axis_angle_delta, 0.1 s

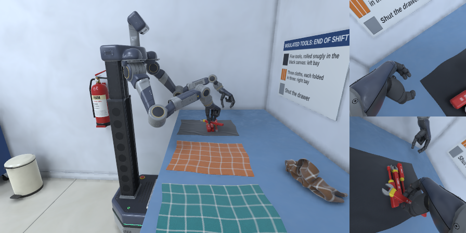R 511 -94 897, 0 0 -100, 62 78 0, 13, tips 16 33 124, 24 60 126, 6 60 125, -10 43 56, -22 42 51. L 652 178 923, -3 -20 -98, -99 14 0, 39, tips 15 -20 124, 24 -74 126, 6 -74 125, -10 -40 66, -22 -39 59. Base. Camera 420 -1226 1282, -12 95 -30, 99 11 -4

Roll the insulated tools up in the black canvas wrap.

right position: 0.2 1.9 0.0; rotation: 0.02 -0.06 -1.00 8.0; gripper: 0.0; thumb: 0.4 3.0 -1.3; index: -0.3 -1.9 -0.8; middle: -0.1 -1.2 -0.6; ring: 0.0 -0.1 0.0; little: 0.0 0.0 0.0
left position: 0.0 0.0 0.0; gripper: 3.9; thumb: 0.0 0.0 0.0; middle: 0.0 0.0 0.0; ring: 0.0 0.0 0.0; little: 0.1 0.0 -0.1
base: 0.0 0.0 0.0
